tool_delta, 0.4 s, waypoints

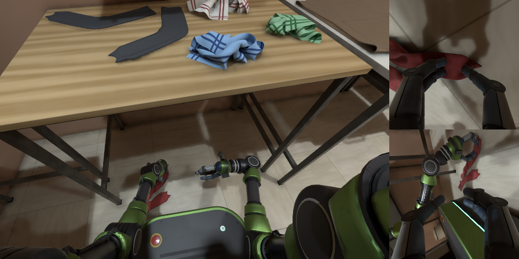R 30 779 291, -88 47 -9, 47 88 5, 34, tips 0 -26 145, 12 25 147, -12 25 147. L -195 1025 378, 0 100 0, 36 0 93, 27, tips 0 22 145, 12 -22 146, -12 -22 146. Base. Head -9 54. Camera 1042, 0 81 58, 100 0 0

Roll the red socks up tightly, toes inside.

R500500500500500500501t500500500i500500500m500500500 L500499503500500500473t500485495i500513497m500512497 E500500
